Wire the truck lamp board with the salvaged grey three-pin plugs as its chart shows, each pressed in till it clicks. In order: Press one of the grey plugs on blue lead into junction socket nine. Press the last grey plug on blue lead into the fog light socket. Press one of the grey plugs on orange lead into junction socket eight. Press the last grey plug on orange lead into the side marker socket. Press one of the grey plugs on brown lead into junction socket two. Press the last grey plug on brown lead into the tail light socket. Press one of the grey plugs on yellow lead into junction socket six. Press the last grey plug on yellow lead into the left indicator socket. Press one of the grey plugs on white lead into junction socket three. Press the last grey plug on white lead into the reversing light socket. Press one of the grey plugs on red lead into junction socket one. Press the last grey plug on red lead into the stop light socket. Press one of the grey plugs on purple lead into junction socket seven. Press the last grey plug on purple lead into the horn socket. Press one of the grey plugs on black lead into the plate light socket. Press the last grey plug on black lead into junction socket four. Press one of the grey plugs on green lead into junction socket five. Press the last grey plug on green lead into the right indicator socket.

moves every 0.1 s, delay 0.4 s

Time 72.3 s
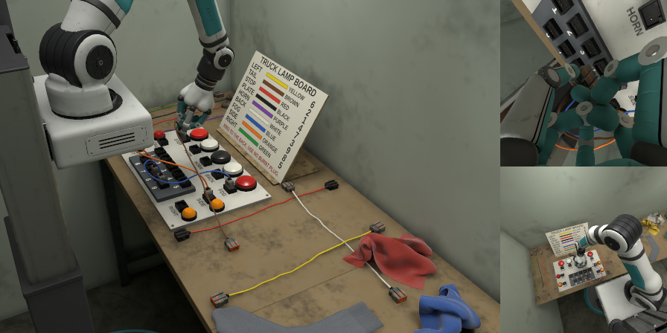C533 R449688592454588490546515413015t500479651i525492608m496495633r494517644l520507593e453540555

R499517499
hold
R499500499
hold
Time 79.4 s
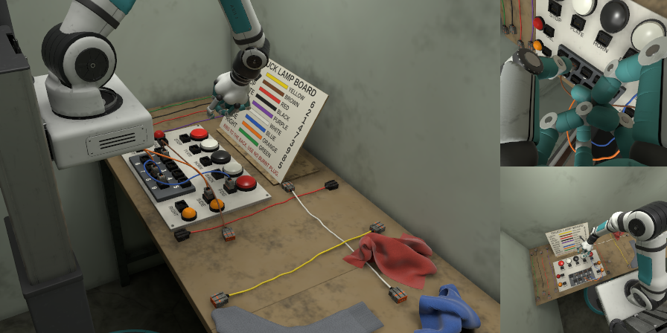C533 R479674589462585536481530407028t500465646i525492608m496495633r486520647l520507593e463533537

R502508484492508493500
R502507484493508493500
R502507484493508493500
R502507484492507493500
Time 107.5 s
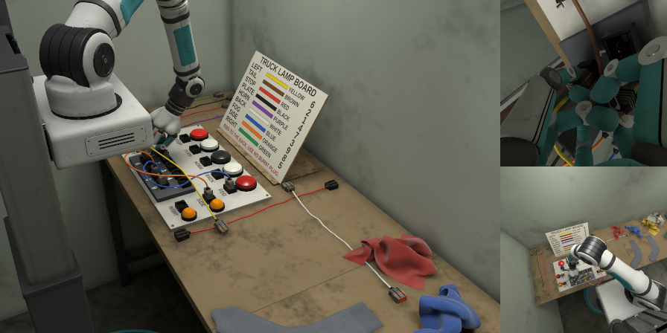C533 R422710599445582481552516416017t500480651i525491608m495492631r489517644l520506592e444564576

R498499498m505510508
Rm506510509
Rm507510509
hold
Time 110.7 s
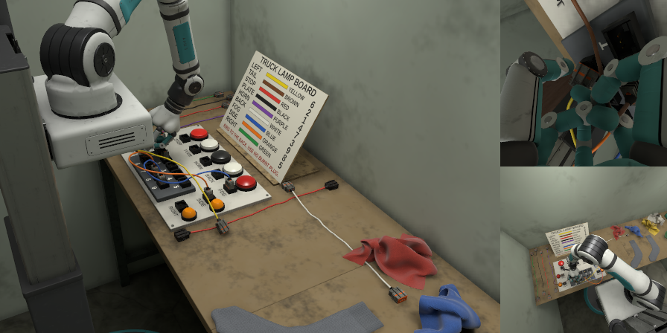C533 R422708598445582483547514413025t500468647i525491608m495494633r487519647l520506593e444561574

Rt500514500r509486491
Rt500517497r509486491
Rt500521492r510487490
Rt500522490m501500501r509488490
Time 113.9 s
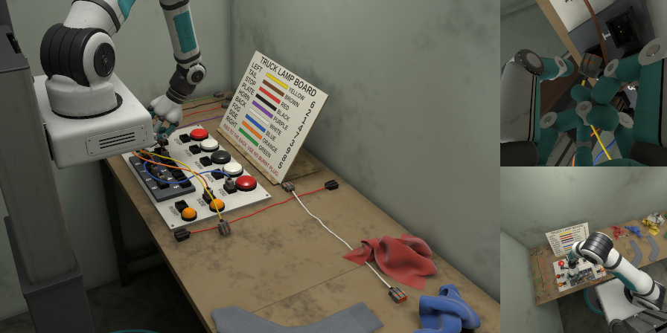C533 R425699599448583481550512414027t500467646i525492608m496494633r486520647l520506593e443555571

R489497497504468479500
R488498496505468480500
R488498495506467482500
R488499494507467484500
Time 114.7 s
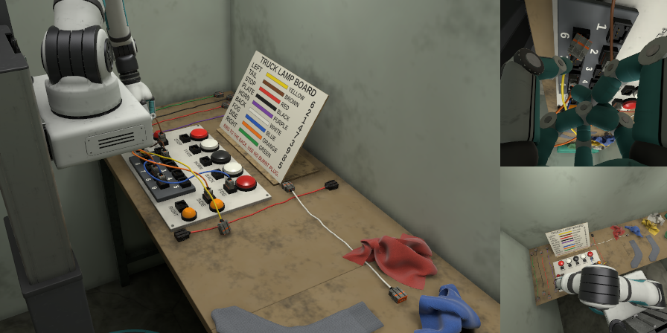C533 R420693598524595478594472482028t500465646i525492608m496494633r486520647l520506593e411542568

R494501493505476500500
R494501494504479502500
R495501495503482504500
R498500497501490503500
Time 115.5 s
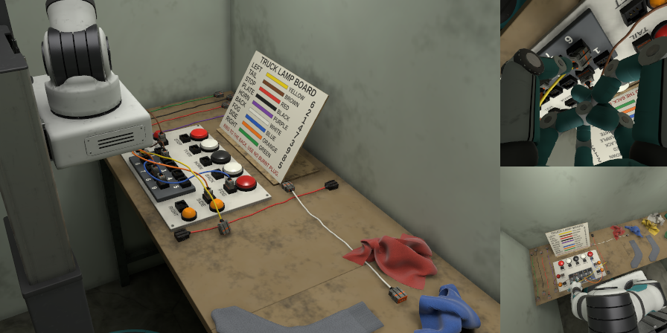C533 R413694594534592518581462545028t500465646i525492608m496494633r486520647l520506593e398537562

hold
R501500499
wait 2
R501500499
R503506500
R505513501
R506516502500499499500
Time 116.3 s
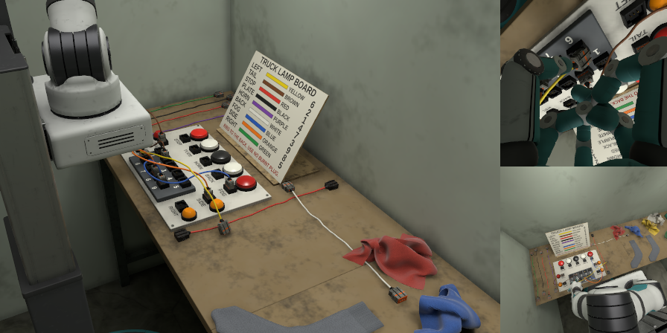C533 R413694595533593518581462545028t500465646i525492608m496494633r486520647l520506593e398537562

R506516503499499499500
R506516502
R506516502
R506515501
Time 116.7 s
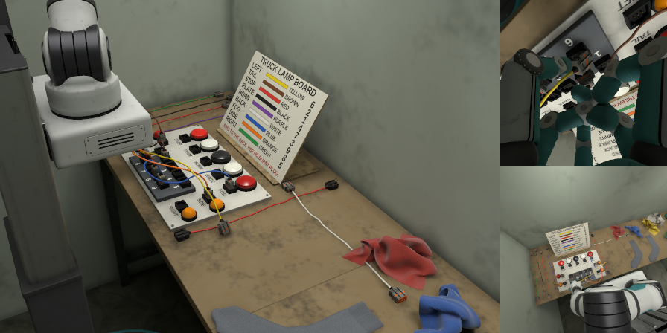C533 R415698595534592518580462546028t500465646i525492608m496494633r486520647l520506593e398539564

R505512501
R503506500
hold
hold
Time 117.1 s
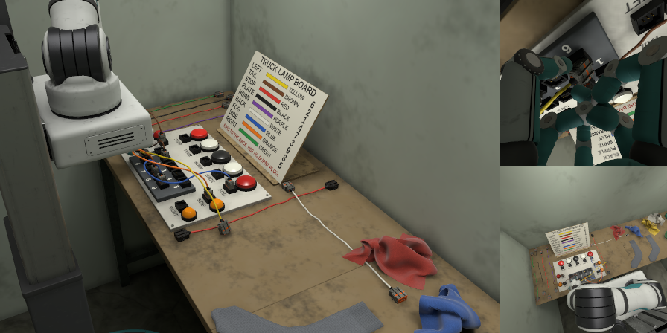C533 R418706597534592517580462547028t500465646i525492608m496494633r486520647l520506593e399548571

Rt500510500r505493500
R501500499t500511503r508488494
Rt500513501r510486491
Rt500516498r510487491
Rt500519495r508487490
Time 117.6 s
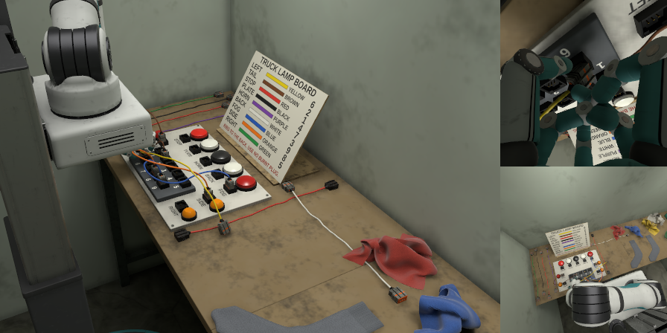C533 R418708597534592517580462547028t500465646i525492608m496494633r486520647l520506593e400549572

Rt500520495r506485490
Rt500522492
hold
Rr505481489
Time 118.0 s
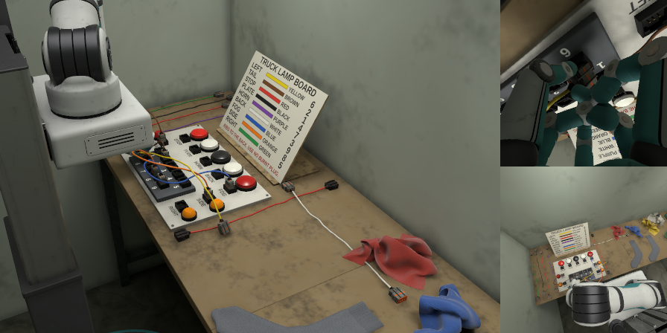C533 R418708597534592517580462547016t500474650i525492608m496494633r493513644l520506593e400549572

Rt500519492r506480488
hold
hold
R500489500500503498500
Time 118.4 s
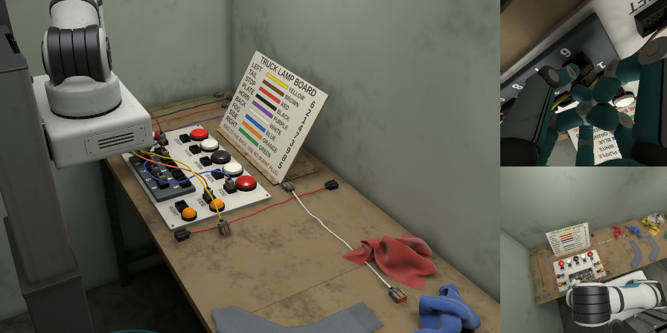C533 R418708597534592517580462547015t500478651i525492608m496494633r494517645l520506593e400549572

R500480501499507497500
R500484500497512498500
R500493500496517499500
R500497501496519500500
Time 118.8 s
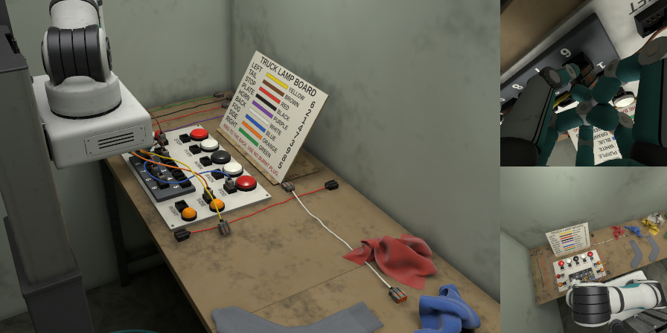C533 R418708597535592517580462546015t500478652i525492608m496494633r494517645l520506593e400548571

R501498501495520501500
R502498500494523505500
R502497500494526508500
R503497500494528511500
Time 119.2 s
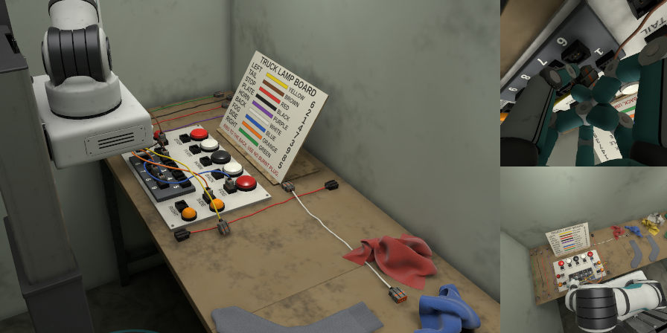C533 R418702598539592505587461530015t500478652i525492608m496494633r494517645l520506593e399546569

R504498500494530515500
R504499500495531517500
R504499499496531519500
R504500497497531521500
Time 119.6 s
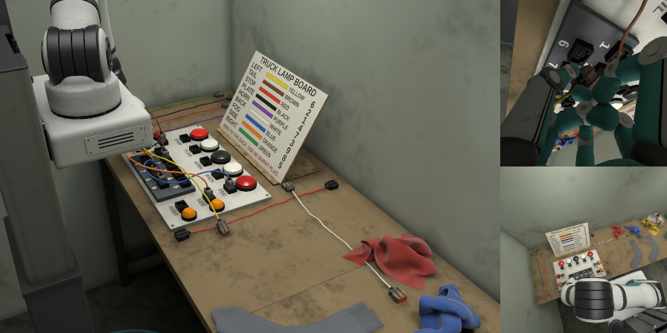C533 R419701598532594487595468505015t500478652i525492608m496494633r494517645l520506593e404547571

R504500497498531522500
R504501496499531522500
R504503495501531521500
R506507496502525517500
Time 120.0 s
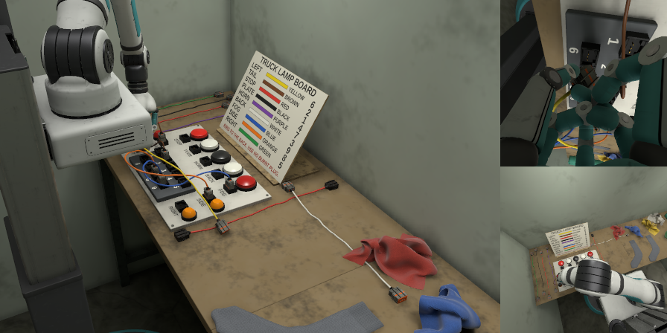C533 R419701597498596472592491463015t500478652i525492608m496494633r494517645l520506593e418548572

R508511499501516511500
R507510501500509505500
R503505500500503502500
hold
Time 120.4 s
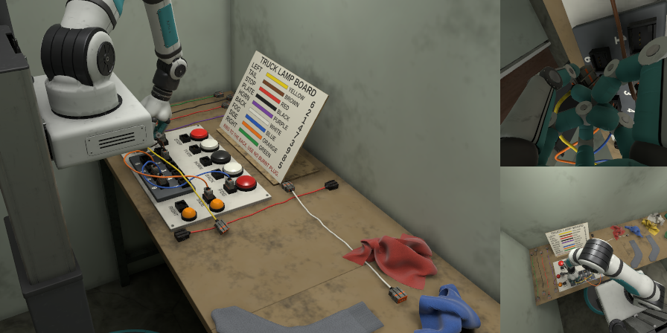C533 R420702597453587484560519422015t500478652i525492608m496494633r494517645l520506593e440553572

hold
hold
hold
hold
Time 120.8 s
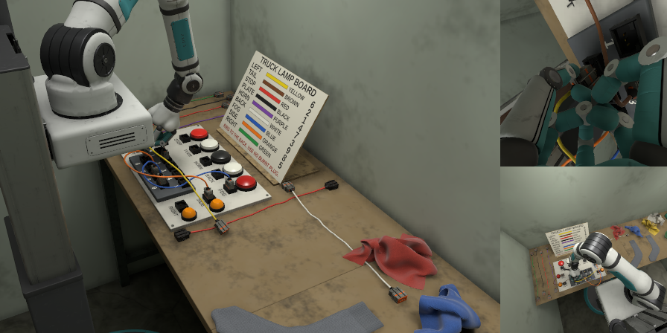C533 R422706598445583490550523416015t500478652i525492608m496494633r494517645l520506593e444557572

R498498498
hold
R499499499
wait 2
R501503499497502505500
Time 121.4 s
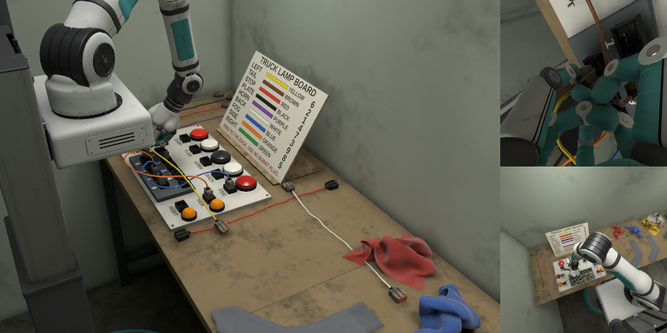C533 R422705598445583490550523417015t500478652i525492608m496494633r494517645l520506593e444557572

R502507499495503509500
R501508499496501507500
R500505499
R499503498
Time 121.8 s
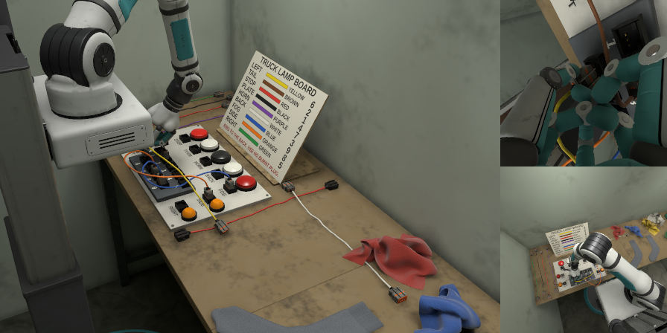C533 R422706598444583490550523416015t500478652i525492608m496494633r494517645l520506593e444557572

R499503498
R499503498502501497500
R499503498504501495500
R500503498505500498500
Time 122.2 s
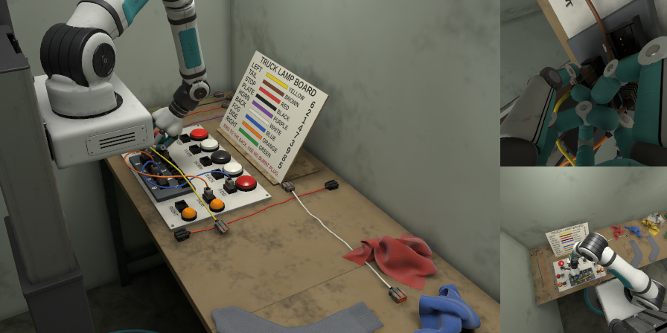C533 R422709598438577487546523414015t500478652i525492608m496494633r494517645l520506593e448564574

R501503498505500500500
R499504500498501498500
R498505501493501496500
R499507499500500500500
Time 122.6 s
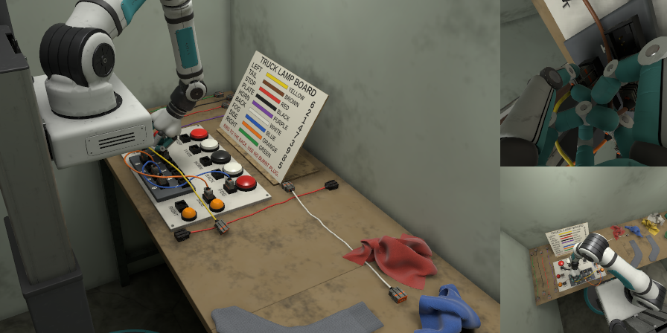C533 R422709597441580490547524415015t500478652i525492608m496494633r493516645l520506592e447563574

R500507496507500504500
R499507498501501501500
R498507501493501496500
R498508499499501499500
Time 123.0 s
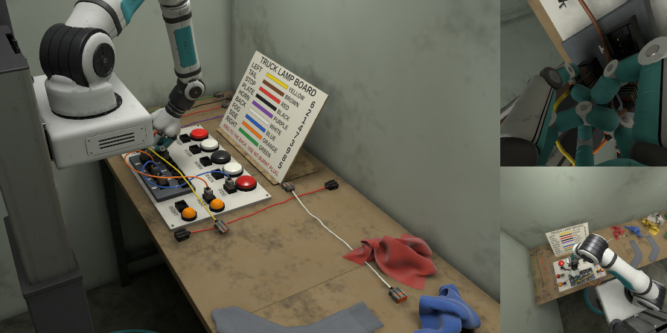C533 R422710598443581488548521415015t500478652i525492608m496494633r492516644l520506592e445563574

R500509495508501504500
R499508497502501501500
R497508500492501496500
R497507499495501497500
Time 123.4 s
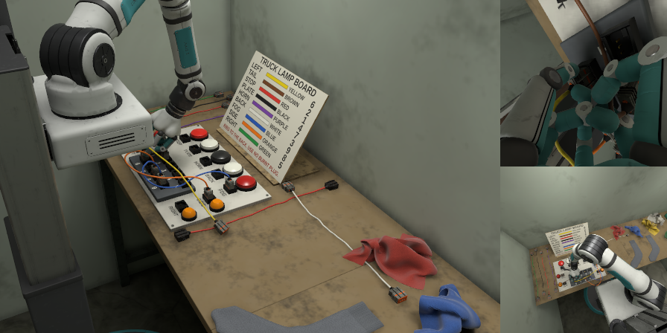C533 R422711598443581487548520415016t500478652i525492608m496494633r491516644l520506591e445564575

R498506497503501501500
R499506496504501502500m501500501
R499506497m501500502
hold
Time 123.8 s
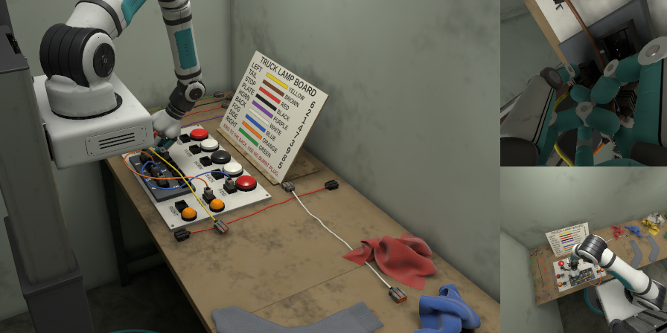C533 R422712598444581486548519415016t500478652i525492608m495494633r491516644l520505589e445564575

Rm502501503
Rm503502503
R498502497m503503503
R498499497
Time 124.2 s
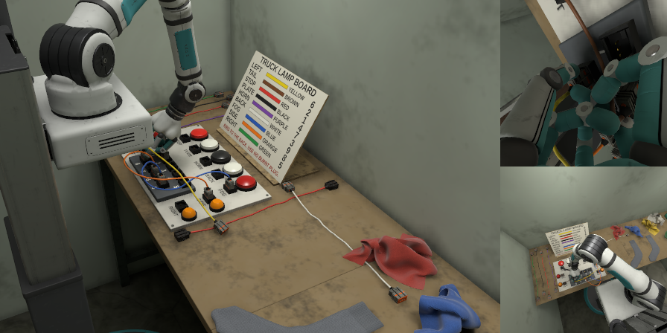C533 R422712598442581489548523415016t500478652i525492608m495494633r491516644l520505589e446564575

R499498497500501501500
R499497497
Rm499499499
Rm498499498
R500498498m498498497r506479488
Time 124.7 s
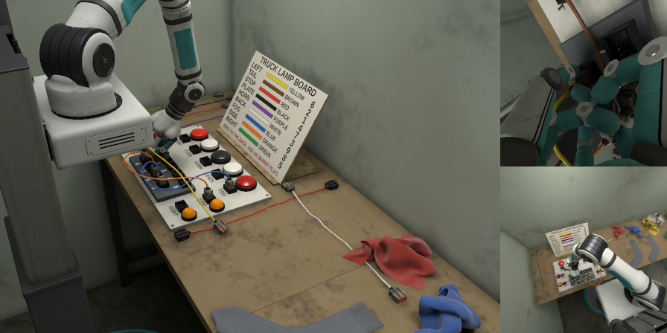C533 R422711598443581489548523415015t500479652i525492608m496495634r493517645l520506589e446563574

Rm499499499
Rt500506496r501493495
Rt500488499m501501501r495506499
Rt500488499
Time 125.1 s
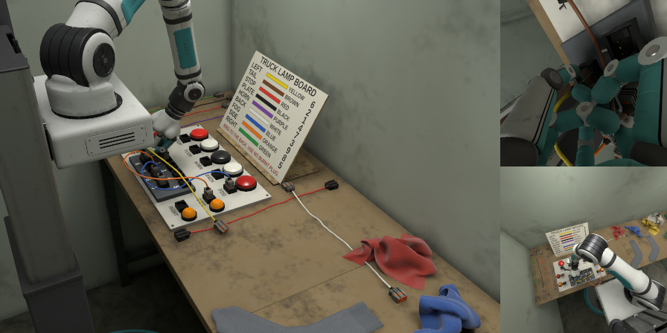C533 R421711598442581490548523415015t500479652i525492608m496494633r493517645l520506590e446563574

Rt500486500r495506499
Rt500485499r495504501
Rt500488498r497500502
Rt500497498r498497503
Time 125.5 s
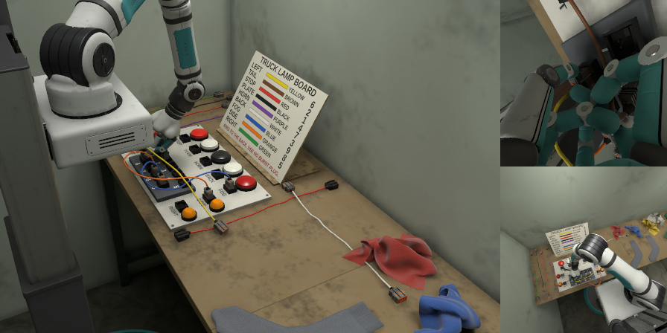C533 R421711598442581489547523415020t500474651i525492608m495494633r492519643l520506590e446563574

Rt500506497
Rt500510496
hold
hold
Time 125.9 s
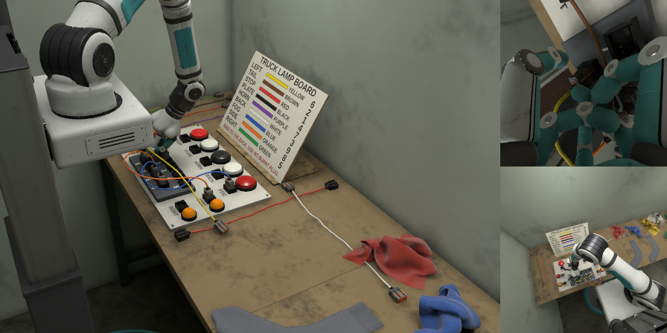C533 R422710598442581490547523415035t500457650i525492608m496495633r486523645l520506590e446563574

R502490498
R505478499501501501500t500500501
R512467501
R520458503
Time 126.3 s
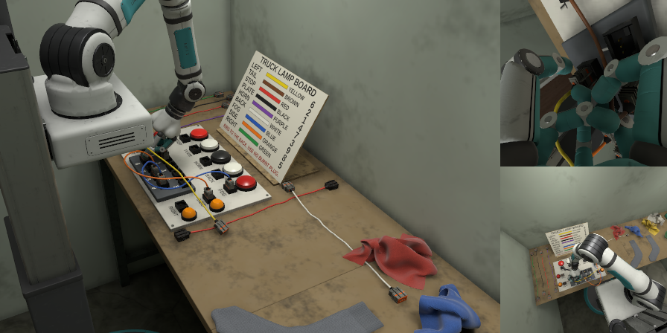C533 R422710598442581490547523415027t500467646i525492608m496495633r486520646l520506590e446563574

R528450504
R533446505499500501500
R537445505t500499500
R539448504499501501500
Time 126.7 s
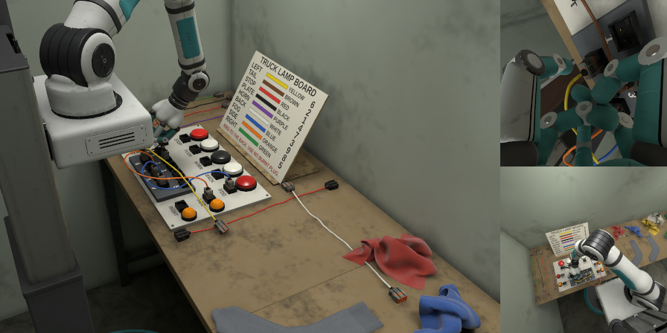C533 R427697598441580491546524415027t500467646i525492608m496495633r486520646l520506593e447552568

R544458500502507499500
R549471495505516496500
R552489488508526492500
R552504482510533489500
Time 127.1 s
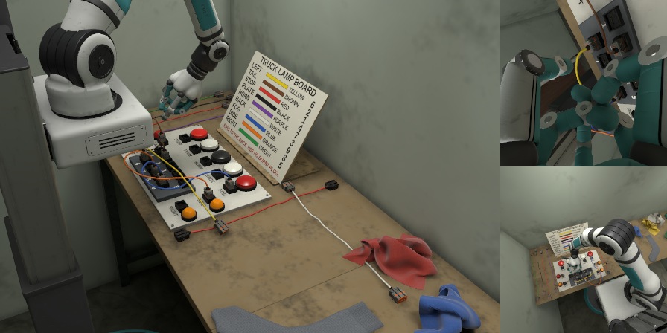C533 R443674601440580491545524414028t500466647i525492608m496495633r486520646l520506593e450540556

R549515472508536485500
R544522462502536483500
R534525453496533482500
R525526448491529482500
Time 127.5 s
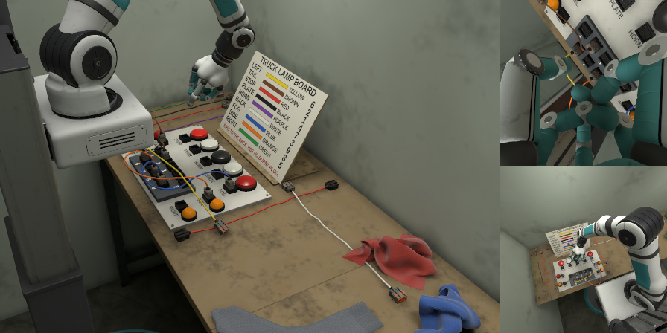C533 R463667598449584516521530407028t500466647i525492608m496495633r486520646l520506593e455533545

R515523450488523484500
R509520456487517486500
R505518461487513488500
R500513470489509491500
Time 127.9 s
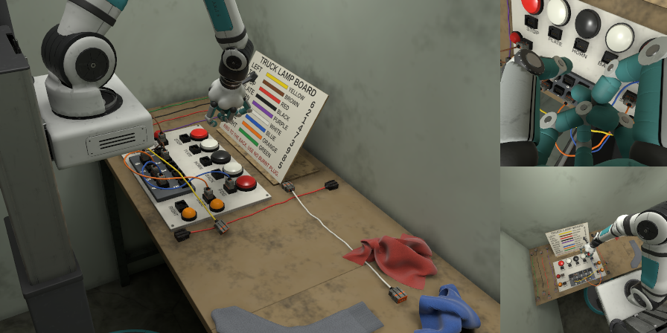C533 R483679579489594533476529408028t500466647i525492608m496495633r486520646l520506593e458527532

R497508480491504494500
R496506485493502496500
R496506484493503497500
R496506484492503497500
